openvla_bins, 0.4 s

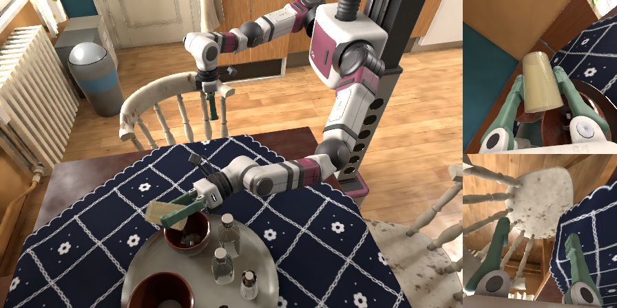R -68 -166 1005, 4 68 74, 17 72 -67, 100. L -143 135 633, -85 44 -30, -39 -12 91, 48. Camera 689, -4 -68 -74

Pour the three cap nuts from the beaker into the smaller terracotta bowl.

128 128 128 128 128 128 255 128 128 128 128 128 128 115
